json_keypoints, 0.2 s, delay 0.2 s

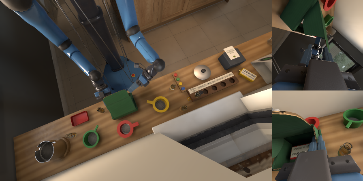R 520 -120 917, 89 -1 -45, -3 -100 -3, 7. L 489 67 989, 16 -88 -44, 53 -30 79, 35. Base. Camera 747 79 1741, -30 2 -95, 37 92 -10
{"right": {"points": [413.4, -118.1, 971.7, 520.8, -106.5, 917.9, 520.0, -133.0, 917.0]}, "left": {"points": [470.2, 173.3, 1042.0, 503.4, 58.9, 1010.8, 474.6, 75.3, 967.6]}, "base": [0.0, 0.0, 0.000]}

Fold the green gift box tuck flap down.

{"right": {"points": [413.3, -117.9, 971.1, 520.8, -109.6, 917.4, 520.1, -129.6, 916.7]}, "left": {"points": [492.5, 189.7, 1021.4, 517.3, 69.1, 1029.7, 473.5, 71.2, 992.4]}, "base": [0.0, 0.1, 0.000]}
